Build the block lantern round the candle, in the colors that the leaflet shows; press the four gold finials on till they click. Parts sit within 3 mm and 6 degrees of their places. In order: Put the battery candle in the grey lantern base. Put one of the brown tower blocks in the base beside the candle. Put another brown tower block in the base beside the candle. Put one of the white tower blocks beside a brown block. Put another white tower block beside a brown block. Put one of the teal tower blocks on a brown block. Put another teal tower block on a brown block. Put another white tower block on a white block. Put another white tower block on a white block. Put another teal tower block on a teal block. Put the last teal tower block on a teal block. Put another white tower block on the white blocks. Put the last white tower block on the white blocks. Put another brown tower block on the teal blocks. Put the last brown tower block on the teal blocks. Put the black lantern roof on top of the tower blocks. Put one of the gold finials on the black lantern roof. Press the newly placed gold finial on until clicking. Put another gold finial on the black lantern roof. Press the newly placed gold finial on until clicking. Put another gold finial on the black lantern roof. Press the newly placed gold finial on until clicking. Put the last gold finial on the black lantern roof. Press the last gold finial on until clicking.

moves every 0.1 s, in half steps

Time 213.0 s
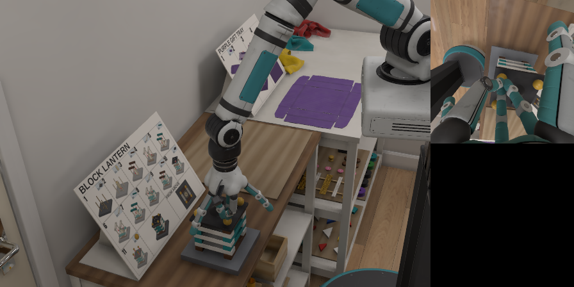C532 R498720522499600500460500592000t500495646i604466636m506505650r493506649l395466636e554577550

R506486503t500505498i501500500r507494495l499500499
R506452503t500497499i503500498m498500498r502501497l497499498
R507420505t500483502i505499496m503508498r492515501l494498495
R521408511t500473502i507498494m512520497r488520498l493498494
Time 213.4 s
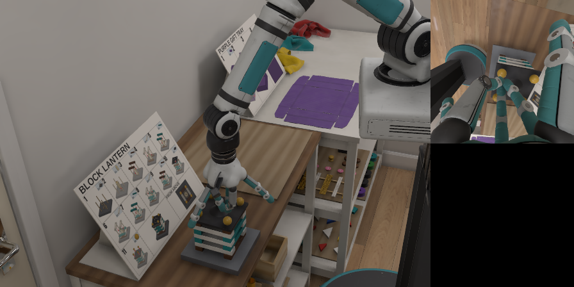C532 R499712522500600500460500592003t500490646i607465634m506505649r492507648l392465634e558571552

R535414517t500478500m512520499r489518500
R555436528500502500500t500487499m512517499r492512498
R570458536m506509499
R580474541t500498500
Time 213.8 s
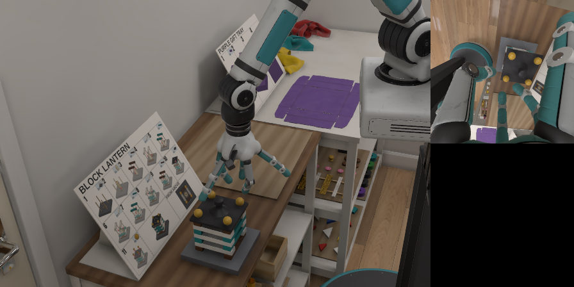C532 R509698527500600500461500592047t500468647i613464629m518525647r482525647l388464629e570559559

R579482539
R565488533
R546494523
R524498511
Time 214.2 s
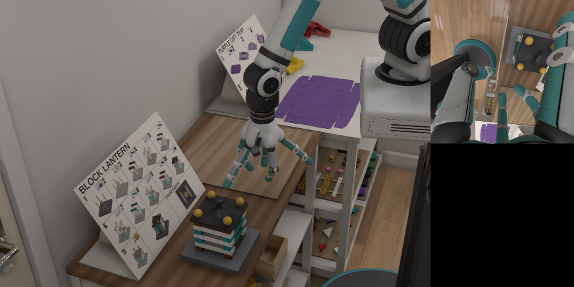C532 R523695534500600500461500592049t500467647i613464629m519526646r481526647l388463629e579552563

R508498503
hold
hold
hold
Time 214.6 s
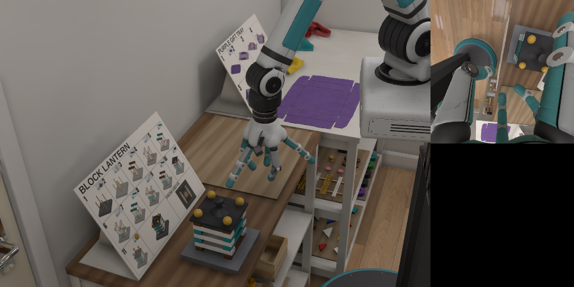C532 R523695534500600500461500592049t500467647i613464629m519526646r481526647l388463629e580552563

hold
hold
hold
hold
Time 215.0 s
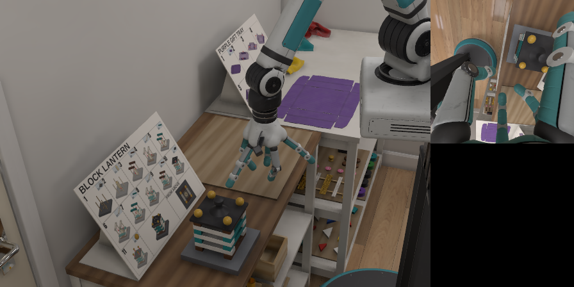C532 R523695534500600500461500592049t500467647i613464629m519526646r481526647l388463629e580552563

hold
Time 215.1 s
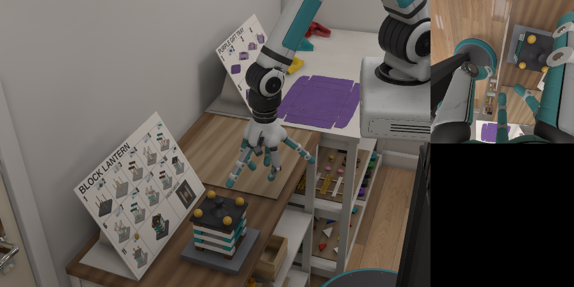C532 R523695534500600500461500592049t500467647i613464629m519526646r481526647l388463629e580552563

hold
hold
hold
hold
hold
hold
hold
hold
hold
hold
hold
hold
hold
hold
hold
hold
hold
hold
hold
hold
hold
hold
hold
hold
hold
hold
hold
hold
hold
hold
hold
hold
hold
hold
hold
hold
hold
hold
hold
R503498503
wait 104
done
